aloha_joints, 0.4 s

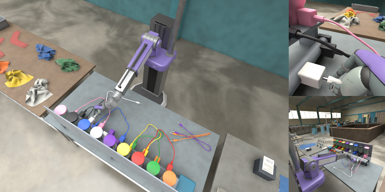R joints -4 74 180 -49 -58 127, 796 -67 56, 51 -1 -86, -2 -100 1, 0, tips 15 40 121, 16 63 122, 7 33 70, -8 29 64, -17 31 56. Torso joints 704. Base. Camera 1140 566 1309, -50 -26 -83, -54 84 6
[-0.073, 1.289, 0.180, -0.855, -1.011, 2.216, 0.00, 0.015, 0.040, 0.121, 0.016, 0.063, 0.122, 0.007, 0.033, 0.070, -0.008, 0.029, 0.064, -0.017, 0.031, 0.056, 0.704, 0.000, 0.000, 0.000]

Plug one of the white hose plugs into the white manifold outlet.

[-0.071, 1.283, 0.175, -0.860, -1.000, 2.218, 0.00, 0.016, 0.049, 0.118, 0.018, 0.052, 0.120, 0.007, 0.033, 0.070, -0.008, 0.028, 0.062, -0.016, 0.031, 0.056, 0.704, 0.000, 0.000, 0.000]
